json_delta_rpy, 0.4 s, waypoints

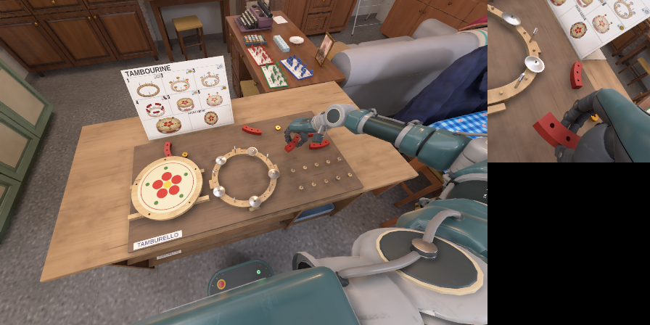R 520 -348 90, 0 -1 -100, 80 60 -1, 18, tips 15 30 124, 23 63 125, 7 63 125, -10 40 59, -21 40 53. Base. Camera 119 -24 680, 52 -14 -84, -27 -96 0

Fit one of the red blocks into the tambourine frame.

{"arm": {"position": {"x": -9.6, "y": 66.4, "z": 18.1}, "rotation": {"roll": 0.4, "pitch": -0.2, "yaw": 35.8}, "grip": 0.04, "thumb": {"thumb_x": 2.0, "thumb_y": 20.4, "thumb_z": -7.1}, "index": {"index_x": -1.0, "index_y": -10.5, "index_z": -3.5}, "middle": {"middle_x": -1.0, "middle_y": -9.5, "middle_z": -4.2}, "ring": {"ring_x": -0.5, "ring_y": 1.3, "ring_z": -2.3}, "little": {"little_x": -0.3, "little_y": 0.9, "little_z": -2.0}}, "base": {"forward": -0.1, "left": 0.1, "turn_left": 0.0}}
